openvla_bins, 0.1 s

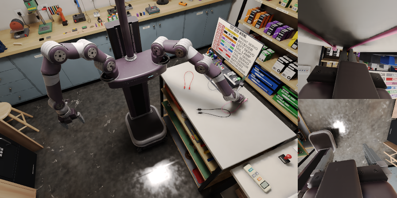R -477 161 1022, 8 62 78, -93 33 -17, 94. L 688 -19 1181, 73 1 68, -51 -65 56, 8. Base. Camera 978, -8 -63 -78

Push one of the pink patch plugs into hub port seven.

128 128 128 128 128 128 255 128 127 127 128 128 128 0 128 128 128
